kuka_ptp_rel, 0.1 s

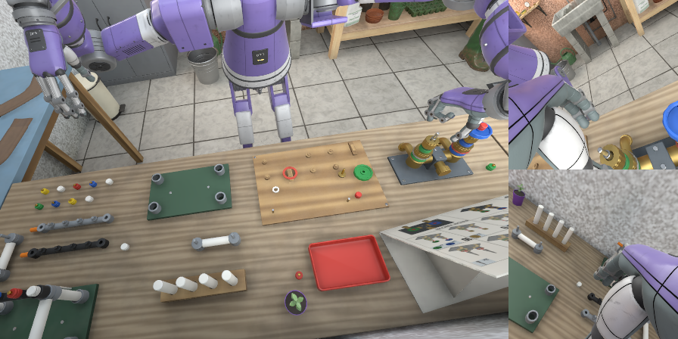R joints 4 70 78 124 91 -111 15, 295 -437 317, 0 0 -100, 100 0 0, 96, tips 15 -12 123, 21 106 124, 4 106 125, -13 107 122. L joints 138 48 -129 65 125 -113 -161, 454 392 176, 0 0 -100, 99 16 0, 58, tips 15 -11 124, 24 -83 125, 6 -83 125, -10 -41 66. Torso joints 441. Base. Camera 792 -78 663, -53 -1 -85, 14 99 -9

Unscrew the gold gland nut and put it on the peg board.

R: PTP_REL {A1 -0.02, A2 0.04, A3 -0.04, A4 0.02, A5 -0.01, A6 0.04, A7 0.05}
L: PTP_REL {A1 -1.60, A2 0.00, A3 0.32, A4 -0.27, A5 -0.49, A6 1.16, A7 -0.34}
L: GRIP(58.0)
